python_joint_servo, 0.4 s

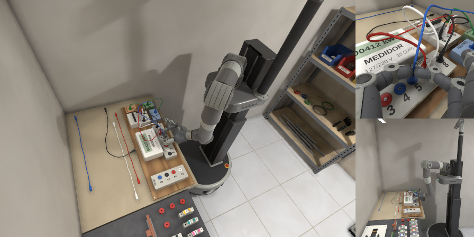R joints -41 72 0 127 -130 82 -94, 469 28 935, 69 -59 -41, -65 -76 0, 0, tips 0 -15 158, 30 96 176, 0 8 157, -30 101 174. Torso joints 963. Base. Camera 774 674 1952, -34 -55 -76, -91 41 11
arm.servo_j([-0.721, 1.248, -0.001, 2.220, -2.261, 1.437, -1.634])
arm.gripper.move(0.000)
arm.move_thumb(0.000, -0.015, 0.158)
arm.move_index(0.030, 0.096, 0.176)
arm.move_middle(0.000, 0.008, 0.157)
arm.move_ring(-0.030, 0.101, 0.174)
torso.move(0.963)
base.move(0.000, 0.000, 0.000)

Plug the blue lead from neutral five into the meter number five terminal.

arm.servo_j([-0.724, 1.231, -0.002, 2.234, -2.263, 1.424, -1.636])
arm.gripper.move(0.023)
arm.move_thumb(0.000, -0.025, 0.159)
arm.move_index(0.030, 0.117, 0.163)
arm.move_middle(0.000, 0.023, 0.160)
arm.move_ring(-0.030, 0.123, 0.158)
torso.move(0.962)
